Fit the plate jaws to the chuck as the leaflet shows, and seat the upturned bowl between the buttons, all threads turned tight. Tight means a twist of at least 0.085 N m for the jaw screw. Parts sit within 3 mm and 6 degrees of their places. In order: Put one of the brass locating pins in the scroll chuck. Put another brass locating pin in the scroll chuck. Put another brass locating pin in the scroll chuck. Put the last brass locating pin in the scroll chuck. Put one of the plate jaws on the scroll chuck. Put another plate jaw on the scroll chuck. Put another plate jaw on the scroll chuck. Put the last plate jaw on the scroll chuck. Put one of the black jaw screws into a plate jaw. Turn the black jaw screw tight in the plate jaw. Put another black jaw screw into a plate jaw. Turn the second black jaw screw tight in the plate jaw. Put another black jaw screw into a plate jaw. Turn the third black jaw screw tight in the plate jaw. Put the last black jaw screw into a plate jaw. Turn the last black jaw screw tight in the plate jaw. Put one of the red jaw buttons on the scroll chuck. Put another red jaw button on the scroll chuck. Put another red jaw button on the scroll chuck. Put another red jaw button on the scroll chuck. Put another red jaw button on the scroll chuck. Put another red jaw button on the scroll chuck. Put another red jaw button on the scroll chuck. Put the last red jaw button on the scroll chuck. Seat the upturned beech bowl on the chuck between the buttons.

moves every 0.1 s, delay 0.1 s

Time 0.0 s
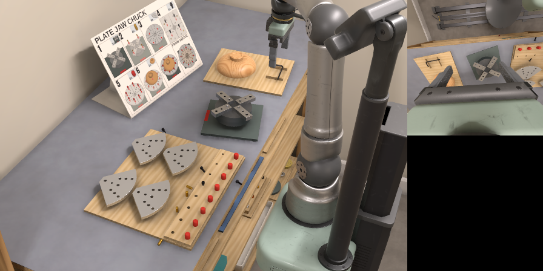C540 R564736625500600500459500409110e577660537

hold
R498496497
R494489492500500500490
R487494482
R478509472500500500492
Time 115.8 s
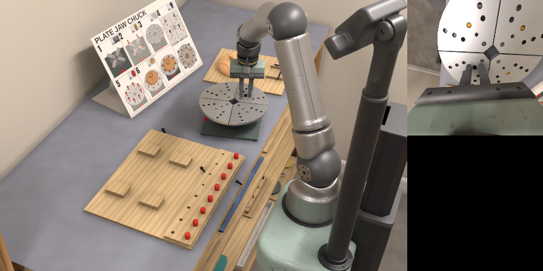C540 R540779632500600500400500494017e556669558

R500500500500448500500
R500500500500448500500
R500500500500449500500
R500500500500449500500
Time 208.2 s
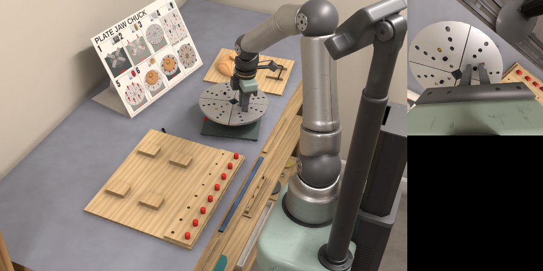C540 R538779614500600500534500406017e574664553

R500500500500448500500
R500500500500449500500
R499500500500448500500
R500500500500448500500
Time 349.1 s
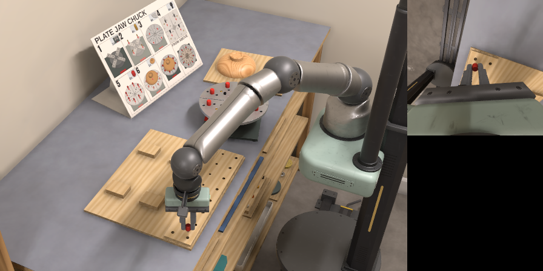C540 R495787497500600500400500501013e557706560

R511489550
R511490550
R510490551e513470534
R510491551e513473533
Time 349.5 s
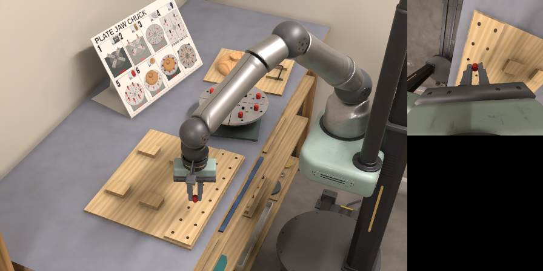C540 R500782519500600499400500501013e562688575

R511491551e516475530
R511491550e518477528
R511491551e519480527
R510491551
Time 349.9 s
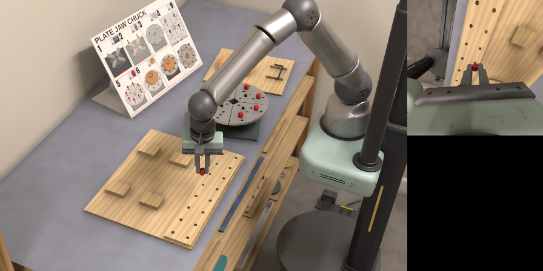C540 R505778541500600499400500501013e570677589

R511491551
R511491550
R511491550
R510491551
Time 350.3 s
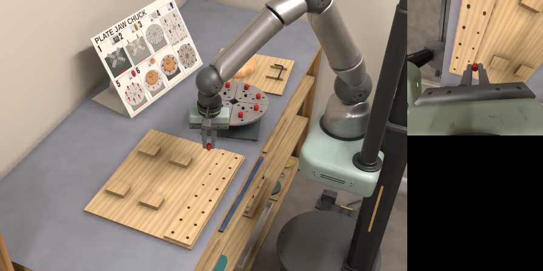C540 R510773567500600499400500501013e582667602

R510491551
R510491551
R511491550
R511494549
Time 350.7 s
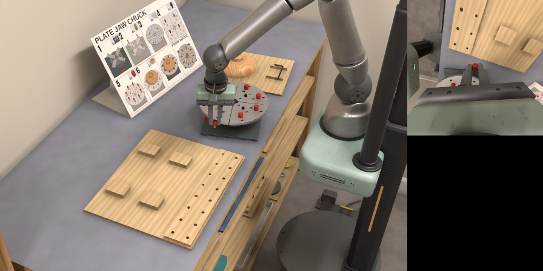C540 R515769589500600499400500501013e591663609

R510498547
R506508531
R503516514
R501512504
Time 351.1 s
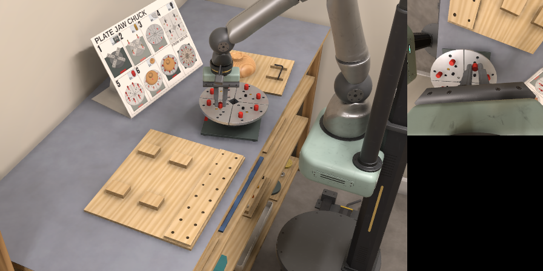C540 R518769605500600499400500501013e594662611

R500504501
hold
hold
hold
hold
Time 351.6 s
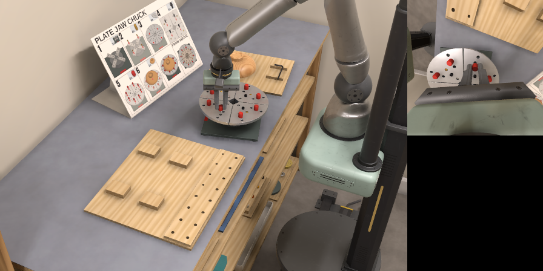C540 R519773606500600500400500501013e593662612

hold
R500506501
R500511501
R500512500
R501510500
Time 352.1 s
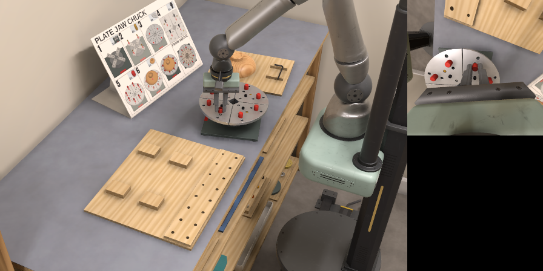C540 R519776606500600500400500501013e591663612

R500506500
hold
hold
R500500500500500500511
hold
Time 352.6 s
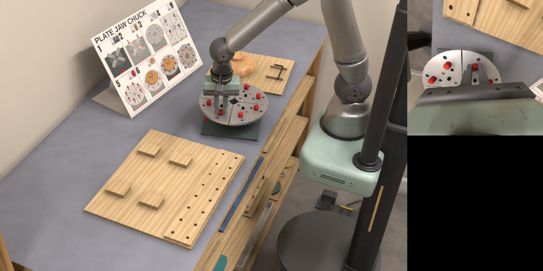C540 R519778606500600500400500501013e590663612

hold
hold
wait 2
R500489501
R501479505500500500505
